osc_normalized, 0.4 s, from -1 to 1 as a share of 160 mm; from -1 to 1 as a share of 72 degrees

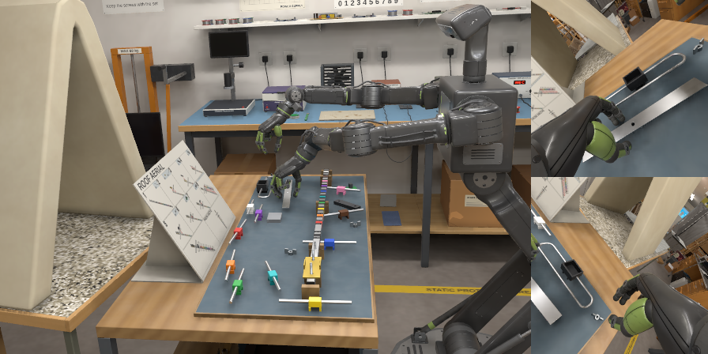R 681 -301 125, 1 1 -100, 94 35 1, 25, tips 15 27 125, 23 66 126, 6 67 125, -10 40 66, -21 39 60. L 598 -76 30, 0 -1 -100, -100 -7 0, 36, tips 15 -21 124, 24 -72 126, 7 -73 125, -10 -40 66, -21 -39 59. Base. Camera 385 1707 683, 15 -94 -31, -99 -14 -5

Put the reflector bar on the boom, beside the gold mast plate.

[0.000, 0.000, 0.000, 0.000, 0.000, 0.000, 0.48, 0.000, 0.000, 0.000, 0.000, 0.000, 0.000, 0.000, 0.000, 0.000, 0.000, 0.000, 0.000, 0.000, 0.000, 0.000, -0.001, 0.001, -0.002, 0.000, 0.000, 0.000, 0.29, 0.000, -0.018, 0.000, -0.001, 0.024, -0.001, 0.000, 0.016, 0.000, 0.000, 0.000, 0.000, 0.000, 0.000, 0.000, 0.000, 0.000, 0.000]
